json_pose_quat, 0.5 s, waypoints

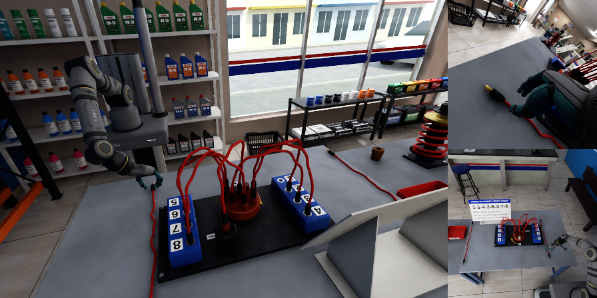R 472 117 47, -11 4 -99, -4 100 4, 28, tips 13 19 104, 17 59 105, 4 60 105. Base. Camera 1149 250 531, -86 19 -48, 24 97 -5
{"arm": {"position": [0.472, 0.117, 0.047], "rotation": [0.053, 0.020, -0.998, -0.019], "gripper": 0.028, "thumb": [0.013, 0.019, 0.104], "index": [0.017, 0.059, 0.105], "middle": [0.004, 0.060, 0.105]}, "base": [0.000, 0.000, 0.000]}

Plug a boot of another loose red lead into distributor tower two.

{"arm": {"position": [0.436, 0.114, 0.011], "rotation": [0.053, 0.024, -0.998, -0.019], "gripper": 0.029}}
